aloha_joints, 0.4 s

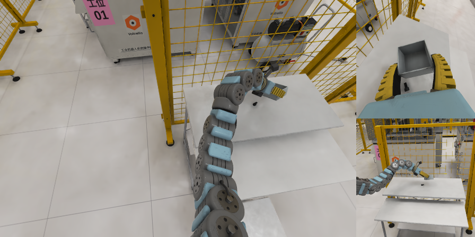R joints 43 18 -12 15 120 27 19, 675 -535 844, 4 -81 -58, -83 -35 44, 72. Torso joints 98. Camera 284 -10 1429, 47 -8 -88, -16 -99 0
[0.742, 0.319, -0.217, 0.256, 2.093, 0.478, 0.326, 0.78, 0.098]

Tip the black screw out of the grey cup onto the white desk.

[0.763, 0.324, -0.173, 0.223, 2.161, 0.441, 0.700, 0.67, 0.098]
